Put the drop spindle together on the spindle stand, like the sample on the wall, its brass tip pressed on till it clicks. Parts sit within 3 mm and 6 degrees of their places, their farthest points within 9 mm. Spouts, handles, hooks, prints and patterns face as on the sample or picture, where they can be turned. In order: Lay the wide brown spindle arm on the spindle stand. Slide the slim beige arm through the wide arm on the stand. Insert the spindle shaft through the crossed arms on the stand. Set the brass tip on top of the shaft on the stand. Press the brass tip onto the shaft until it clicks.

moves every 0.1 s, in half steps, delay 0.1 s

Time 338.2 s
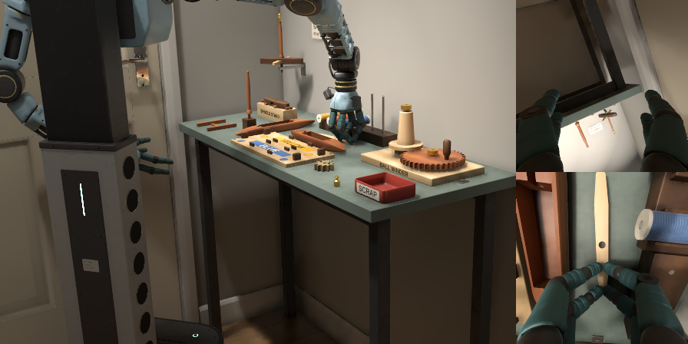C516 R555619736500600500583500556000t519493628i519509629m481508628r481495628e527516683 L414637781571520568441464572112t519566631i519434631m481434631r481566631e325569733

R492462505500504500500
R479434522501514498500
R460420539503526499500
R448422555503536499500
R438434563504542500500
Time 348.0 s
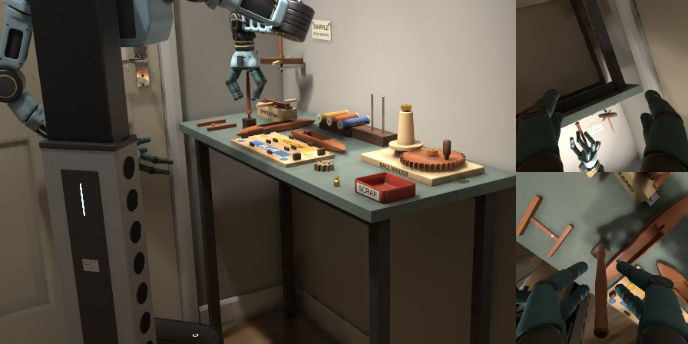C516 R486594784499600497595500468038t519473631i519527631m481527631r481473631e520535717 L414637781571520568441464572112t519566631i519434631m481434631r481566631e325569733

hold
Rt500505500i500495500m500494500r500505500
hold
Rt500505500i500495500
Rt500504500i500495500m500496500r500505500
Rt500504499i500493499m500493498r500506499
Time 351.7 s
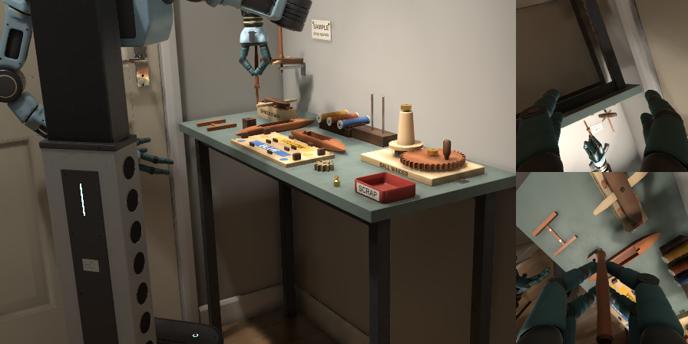C516 R495578797500600494599500489006t519489630i519511630m481506629r481495629e519529727 L414637781571520568441464572112t519566631i519434631m481434631r481566631e325569733

R567498584504458500500
R560504586504462500500
R541508579503474499500
R523510566503484497500
R508508541
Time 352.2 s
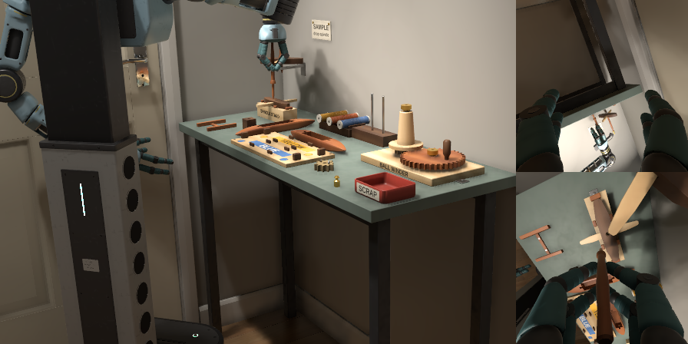C516 R509579815500600496598501518006t519489630i519511630m481505629r481495629e511525741 L414637781571520568441464572112t519566631i519434631m481434631r481566631e325569733

R501504520
R500500506
hold
hold
hold
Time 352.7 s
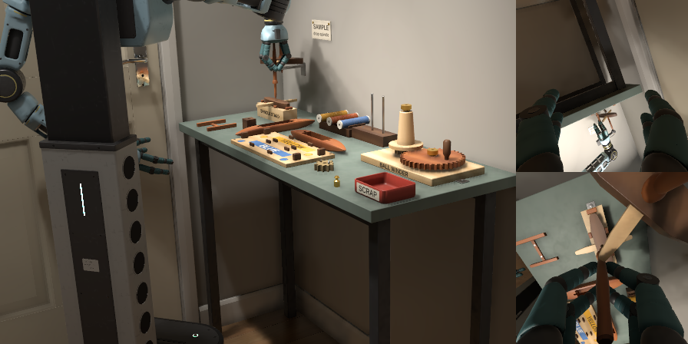C516 R510580821501600497598500521006t519489630i519511630m481505629r481495629e507524746 L414637781571520568441464572112t519566631i519434631m481434631r481566631e325569733

hold
R498508499503500499500
R497518501503500497500
R497526501
R498530499
R499534497
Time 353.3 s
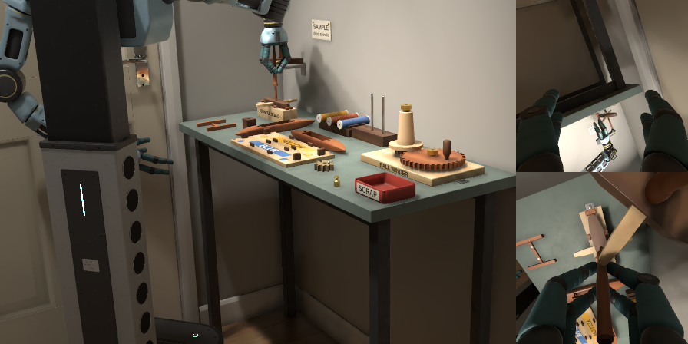C516 R510582822502600498598498521006t519489630i519511630m481505629r481495629e507525746 L414637781571520568441464572112t519566631i519434631m481434631r481566631e325569733

R499538497
R499540497t500512495i500480490m500485492r500515492
R498540499
R499538497
R499536497
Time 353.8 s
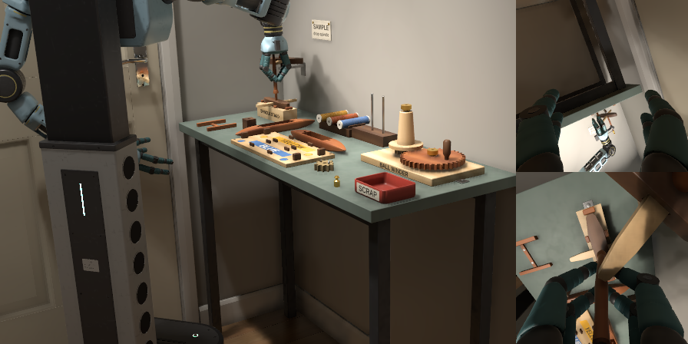C516 R510589822502600499598498520005t519489630i519510630m481505629r481495629e506527746 L414637781571520568441464572112t519566631i519434631m481434631r481566631e325569733

R501532498
R501528498
R501526498
R501522498
R501522498
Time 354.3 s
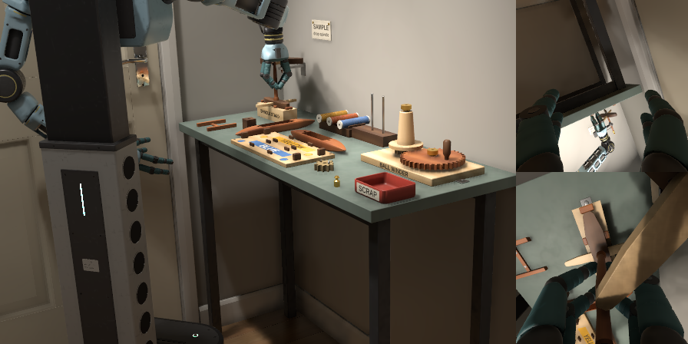C516 R510594822502600499598498521005t519489630i519510630m481505629r481495629e504529747 L414637781571520568441464572112t519566631i519434631m481434631r481566631e325569733

Rt500513495i500480490m500484491r500516491
hold
hold
R500520500
R502526501
R502528501
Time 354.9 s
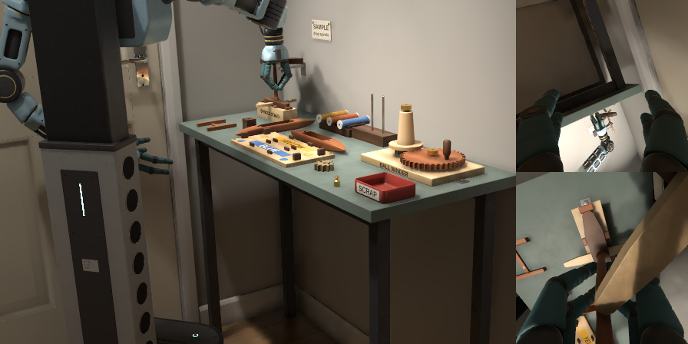C516 R510595822502600500598498521005t518489630i519510630m481505629r481495629e504530747 L414637780571520568441464572112t519566631i519434631m481434631r481566631e325569733

R502530501
R502530501t500513494
hold
R502530501r500517491
Rt500514494i500479489m500483490r500517490
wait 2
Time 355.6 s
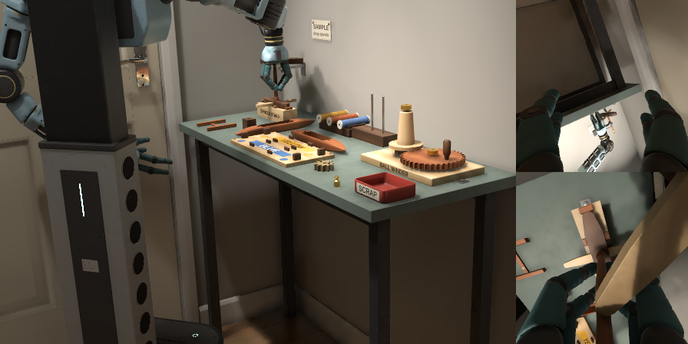C516 R510595822502600501598498521005t518489630i519510630m481505629r481495629e504530747 L414637780571520568441464572112t519566631i519434631m481434631r481566631e325569733

R500518500t500507497i500489495m500491495r500509495
R501508498t501500500i500500501m500500501r500500501
R500502500t500498500i500502500m500502500r500498500
R498494499t500496500i500504500m500504500r500496500
R497490497t500491500i500508500m500511500r500489500
R498486493t500490501i500509500m500512501r500488501
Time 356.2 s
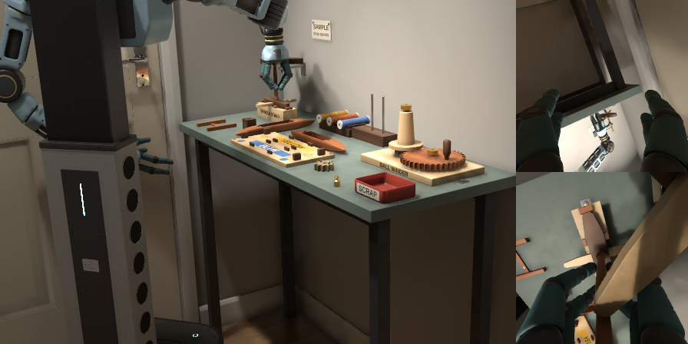C516 R510595822502600499598498521012t518485630i519514630m481509629r481491629e504529747 L414637781571520568441464572112t519566631i519434631m481434631r481566631e325569733

R501484481t500495501m500510501r500490501
R505484463500502500500m500506501r500494501
R512484434501506498500i500501501m500504501r500496501
R517484408501514496500
R519484392501526492500e566506396
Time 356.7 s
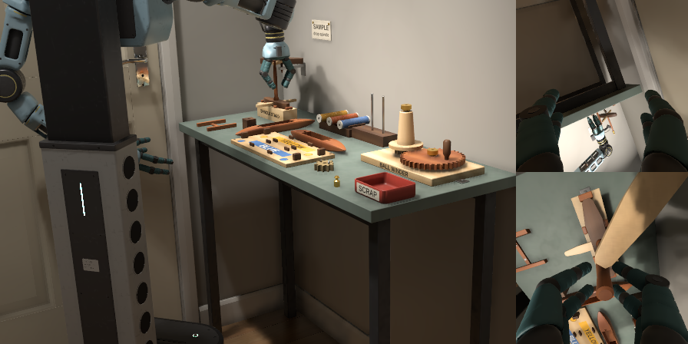C516 R511592815503600499598497519026t518479631i519521631m481520631r481480631e510529741 L414637781571520567441464573112t519566631i519434631m481434631r481566631e325569733

R517486385502536490500e559502394
R515486390502542488500e547498402
R512488398502544488500
R511490406502544488500
R511492412502546488500
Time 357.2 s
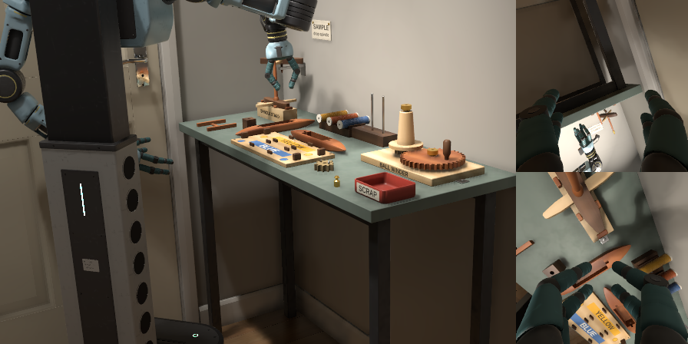C516 R515589793511599500599489492026t518479631i519521631m481521631r481479631e522529719 L414637781571520567441464572112t519566631i519434631m481434631r481566631e325569733

R510494416502546488500
R510496416502546488500
R510496416502546488500
R512498415503546486500
R511500412501546485500
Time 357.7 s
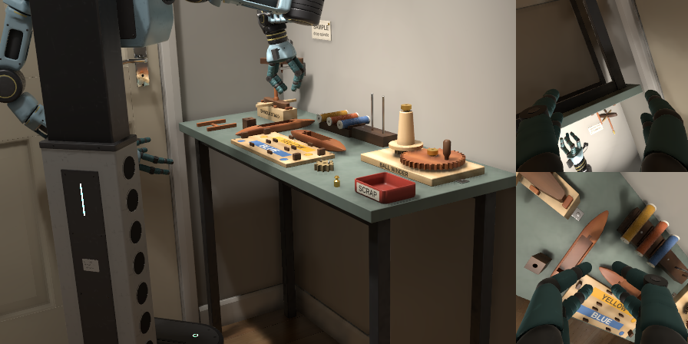C516 R518588775520598498589481459026t518479631i519521631m481521631r481479631e527525704 L414637781571520567441464572112t519566631i519434631m481434631r481566631e325569733

R512502411501544485500
R512502411502544488500
R511504408502544488500
R509506405502546488500
R510508404503546486500
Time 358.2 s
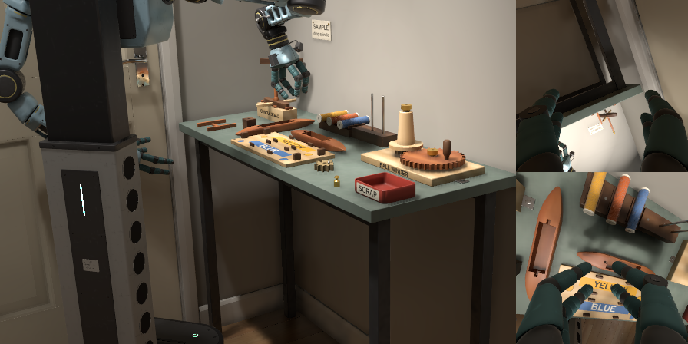C516 R522589756528596492569475432026t518479631i519521631m481521631r481479631e528517691 L414637781571520567441464572112t519566631i519434631m481434631r481566631e325569733

R513510402503544486500
R513512400503544486500
R511514400503544486500
R511514402503544486500
R513514402503546486500
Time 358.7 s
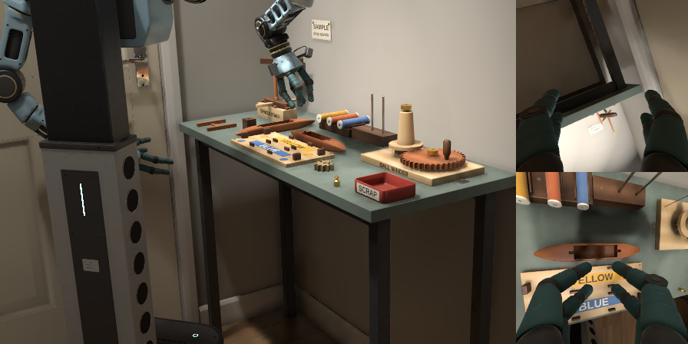C516 R525591735534593485540471413026t518479631i519521631m481521631r481479631e527506679 L414637781571520568441464572112t519566631i519434631m481434631r481566631e325569733

R512514404503546486500
R512516404503546486500
R511516406503544486500
R511516406503544486500
R511516408502544488500
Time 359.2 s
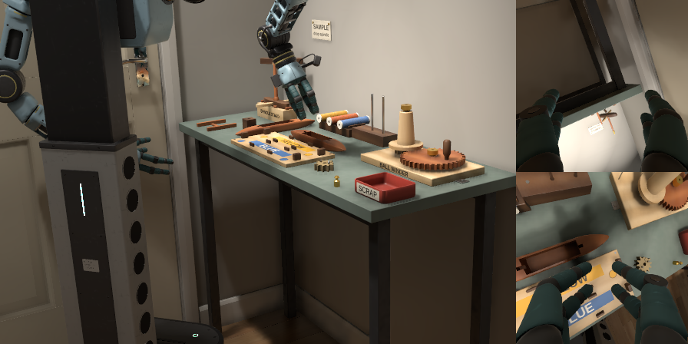C516 R528595714537590476507472404026t518479631i519521631m481521631r481479631e524495673 L414637781571520568441464572112t519566631i519434631m481434631r481566631e325569733

R511516408503544486500
R512516411503544486500e487478483
R512514411503546486500
R512512411503546486500
R511510408503546486500
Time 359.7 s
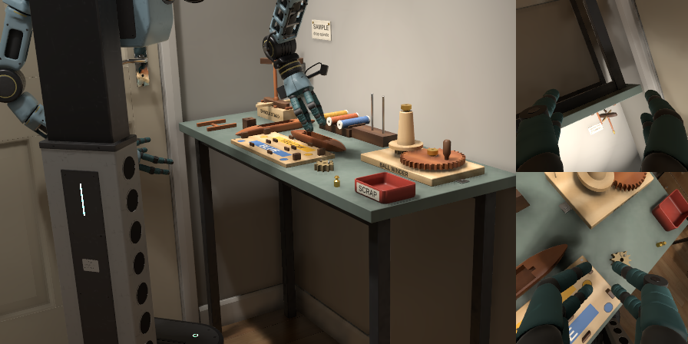C516 R531599694536587467472476407026t518479631i519521631m481521631r481479631e521489669 L414637781571520568441464572112t519566631i519434631m481434631r481566631e325569733

R512508411503544486500
R512506411503544486500
R512504411503544486500
R512502409503544486500
R512500409503544486500
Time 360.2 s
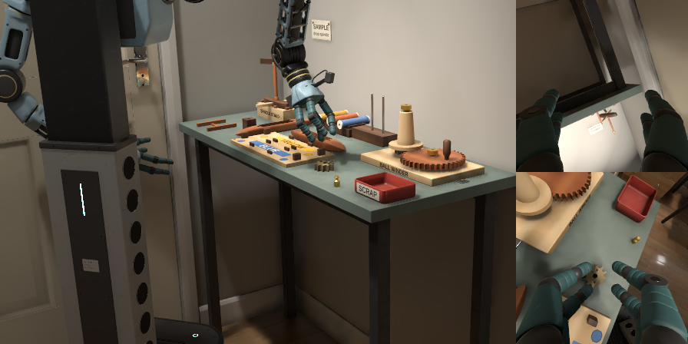C516 R534600675532585458441483421026t518479631i519521631m481521631r481479631e518485667 L414637781571520568441464572112t519566631i519434631m481434631r481566631e325569733

R514498409503546486500
R514498409503546486500
R514498411503544486500e485490484
R512502411505544487500
R512508411505544487500
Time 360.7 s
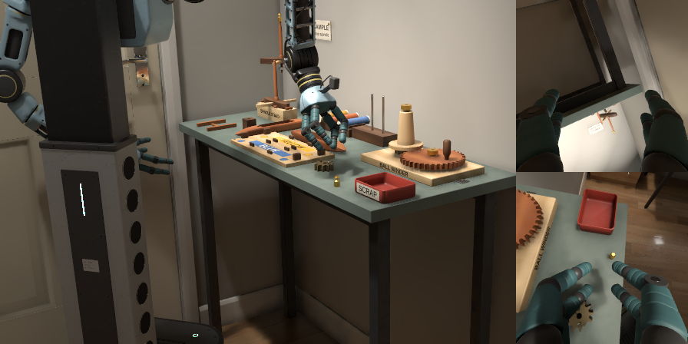C516 R537601655525583451417492444026t518479631i519521631m481521631r481479631e516481665 L414637781571520568441464572112t519566631i519434631m481434631r481566631e325569733

R513516413502544488500
R511528429502534490500
R508534450501524492500
R502528473
R500514489501506498500
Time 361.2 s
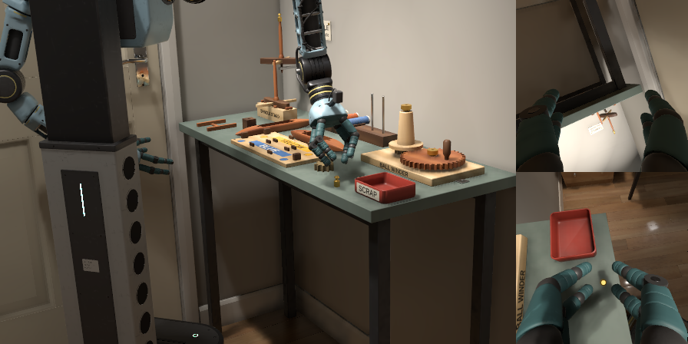C516 R540606639518583447405499468026t518479631i519521631m481521631r481479631e516484663 L414637781571520568442464572112t519566631i519434631m481434631r481566631e325569733

hold
R498500499
hold
hold
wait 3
R497498503
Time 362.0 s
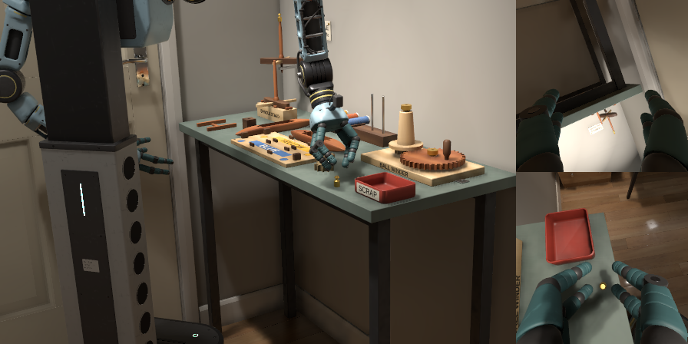C516 R540607638517583447405500469026t518479631i519521631m481521631r481479631e517486664 L414637781571520568441464572112t519566631i519434631m481434631r481566631e325569733

hold
hold
hold
R498514499
R498528495
R498540495
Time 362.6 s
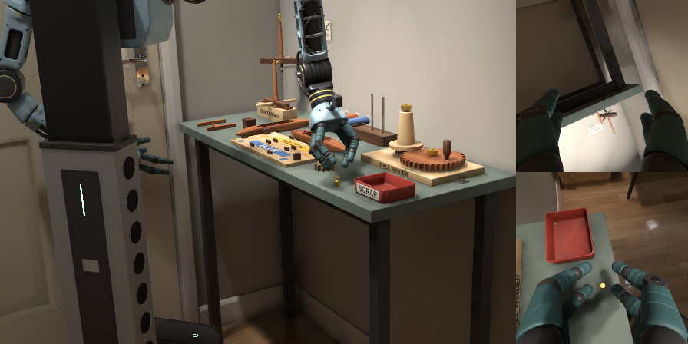C516 R540608639517583447405500469026t518479631i519521631m481521631r481479631e517487664 L414637781571520568441464572112t519566631i519434631m481434631r481566631e325569733

R499540497
R498528499
hold
hold
hold
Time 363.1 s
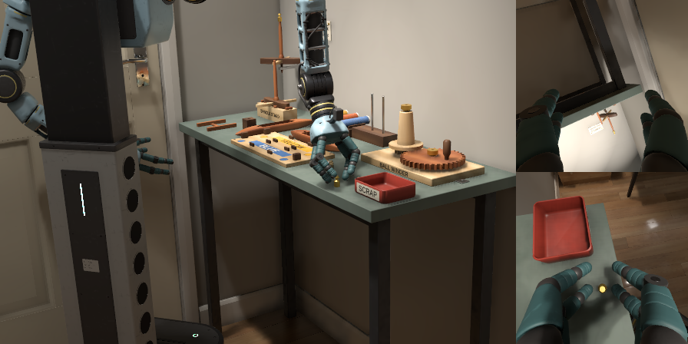C516 R540615638517583447405500469026t518479631i519521631m481521631r481479631e520493666 L414637781571520568441464572112t519566631i519434631m481434631r481566631e325569733

R498500499t501503500i500497500m500497500r500503500
R499500497i500494499m500495499r500505499
Rt500504500i500495500m500495500r500505500
R499498497t500504500i500495500m500495500r500505500
Rt500504500i500495500m500496500r500504500
